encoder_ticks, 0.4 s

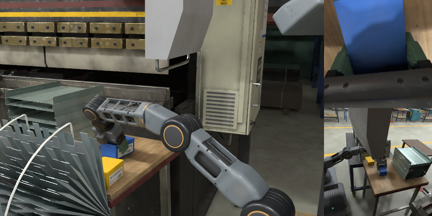R joints 14 50 42 -30 87 90, 624 -233 790, -10 -49 -87, -98 21 -1, 74. Torso joints 191. Camera 40 834 1225, 34 -91 -23, -94 -35 1
2203,2614,2530,1708,3038,3071,74,191

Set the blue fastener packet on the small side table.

2166,2503,2671,1708,3060,3175,69,191
